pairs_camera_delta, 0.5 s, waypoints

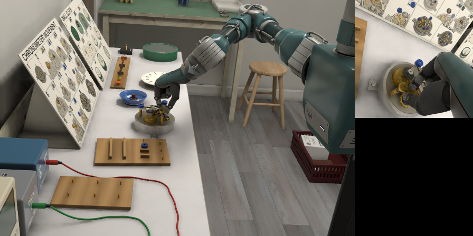R -38 -30 1340, -12 88 46, -93 -27 25, 0, tips 17 38 124, 17 55 125, 7 45 62, -10 43 56, -22 42 51. Camera 623, 8 -90 -43

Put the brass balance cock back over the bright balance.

position x=+0 y=+5 z=+2 rotation rx=+0.0 ry=+0.0 rz=+0.0 thumb thumb_x=+1 thumb_y=+14 thumb_z=-5 index index_x=+2 index_y=-14 index_z=-5 middle middle_x=+0 middle_y=+0 middle_z=+0 ring ring_x=+0 ring_y=-1 ring_z=+0 little little_x=+1 little_y=-1 little_z=+1
